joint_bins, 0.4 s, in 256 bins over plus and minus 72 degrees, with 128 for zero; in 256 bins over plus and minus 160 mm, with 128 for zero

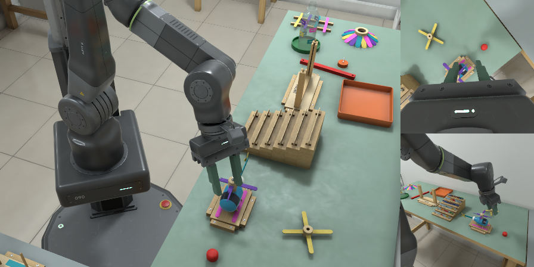R joints -47 16 98 -14 48 -141, 446 264 946, 35 10 -93, 29 -96 0, 41. Torso joints 327. Camera 1051 50 1685, -71 18 -68, 25 97 0

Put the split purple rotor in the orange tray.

113 125 150 92 104 171 94 128
